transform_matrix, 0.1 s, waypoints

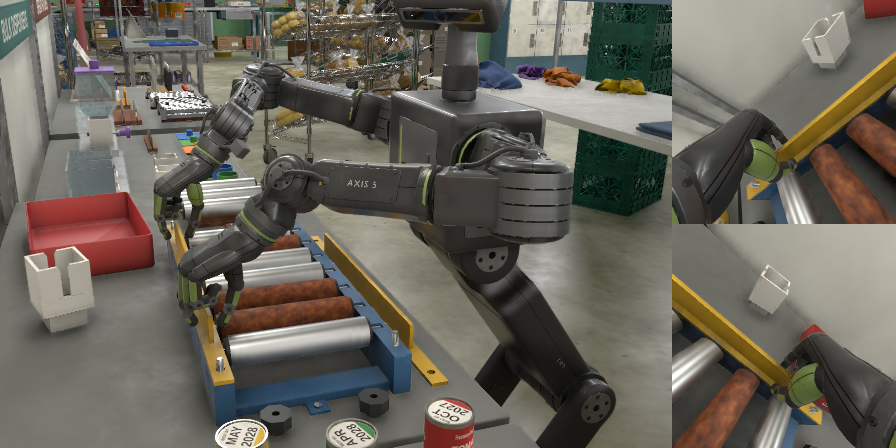R 524 -102 1028, 7 1 -100, 99 14 7, 14, tips 15 26 124, 15 65 126, 6 44 74, -10 40 66, -22 39 59. L 522 268 1029, 8 -1 -100, -99 13 -8, 13, tips 15 -27 125, 15 -67 125, 7 -43 74, -10 -40 66, -21 -39 60. Base. Camera 623 1147 1457, -29 -90 -32, -95 31 0
right matrix: -0.144 0.987 0.067 0.524 0.990 0.143 0.011 -0.102 0.001 0.068 -0.998 1.028; gripper: 0.014; thumb: 0.015 0.026 0.124; index: 0.015 0.065 0.126; middle: 0.006 0.044 0.074; ring: -0.010 0.040 0.066; little: -0.022 0.039 0.059
left matrix: -0.127 -0.989 0.078 0.522 -0.992 0.126 -0.013 0.268 0.003 -0.079 -0.997 1.029; gripper: 0.013; thumb: 0.015 -0.027 0.125; index: 0.015 -0.067 0.125; middle: 0.007 -0.043 0.074; ring: -0.010 -0.040 0.066; little: -0.021 -0.039 0.060
base: 0.000 0.000 0.000

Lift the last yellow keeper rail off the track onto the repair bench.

right matrix: -0.145 0.987 0.069 0.524 0.989 0.145 0.008 -0.102 -0.002 0.069 -0.998 1.029; gripper: 0.002; thumb: 0.015 0.034 0.124; index: 0.016 0.056 0.126; middle: 0.006 0.043 0.074; little: -0.022 0.040 0.058
left matrix: -0.122 -0.989 0.081 0.522 -0.993 0.121 -0.012 0.268 0.002 -0.082 -0.997 1.029; gripper: 0.003; thumb: 0.015 -0.035 0.125; index: 0.016 -0.061 0.125; middle: 0.007 -0.044 0.074; ring: -0.010 -0.039 0.065; little: -0.021 -0.039 0.059
